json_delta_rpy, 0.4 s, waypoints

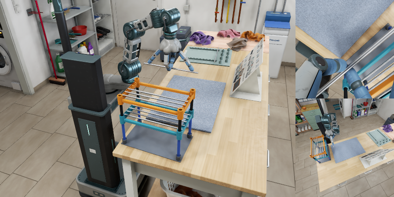R -47 -470 1205, 0 0 -100, -100 8 0, 2, tips 0 -8 156, 118 0 143, 0 12 157, -118 0 143. Base. Camera -1216 -846 1812, 77 34 -55, 38 -93 -4

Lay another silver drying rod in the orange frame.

{"arm": {"position": {"x": 0.7, "y": -0.3, "z": 0.2}, "rotation": {"roll": 0.0, "pitch": 0.1, "yaw": 0.0}, "grip": 0.00, "thumb": {"thumb_x": 0.0, "thumb_y": 12.3, "thumb_z": -7.2}, "index": {"index_x": -6.0, "index_y": 0.0, "index_z": 4.3}, "middle": {"middle_x": 0.0, "middle_y": -22.7, "middle_z": -14.1}, "ring": {"ring_x": 6.5, "ring_y": 0.0, "ring_z": 4.6}}, "base": {"forward": -87.7, "left": -0.4, "turn_left": 0.5}}
